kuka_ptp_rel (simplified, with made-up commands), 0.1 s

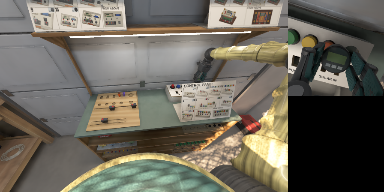R joints 128 54 26 72 -57 -69 3, 799 -659 1004, 0 2 -100, -7 -100 -2, 55. Torso joints 667. Base. Head -10 44. Camera 131 -16 1519, 71 -12 -69, -17 -98 0

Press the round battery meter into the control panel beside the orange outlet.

PTP_REL {A1 -0.78, A2 0.37, A3 -0.04, A4 -1.02, A5 0.16, A6 0.28, A7 -1.17}
GRIP(45.3)
